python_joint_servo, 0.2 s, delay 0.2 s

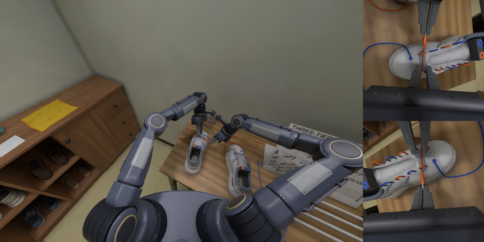R joints 56 55 66 107 -53 56 -15, 447 -190 894, 3 45 -89, 72 -63 -30, 2. L joints -17 86 46 33 -44 100 -83, 510 -119 902, -43 -6 -90, -72 63 30, 13. Torso joints 528. Base. Head 0 49. Camera 51 -3 1539, 66 0 -75, 0 -100 0
right.servo_j([0.982, 0.953, 1.151, 1.859, -0.922, 0.982, -0.257])
right.gripper.move(0.002)
left.servo_j([-0.301, 1.510, 0.801, 0.569, -0.762, 1.752, -1.449])
left.gripper.move(0.013)
torso.move(0.528)
base.move(0.000, 0.000, 0.000)
head.move(-0.001, 0.849)

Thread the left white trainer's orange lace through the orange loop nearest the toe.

right.servo_j([0.922, 0.869, 1.153, 1.787, -0.871, 1.233, -0.295])
right.gripper.move(0.000)
left.servo_j([-0.295, 1.507, 0.799, 0.575, -0.766, 1.749, -1.454])
torso.move(0.525)
head.move(0.001, 0.849)
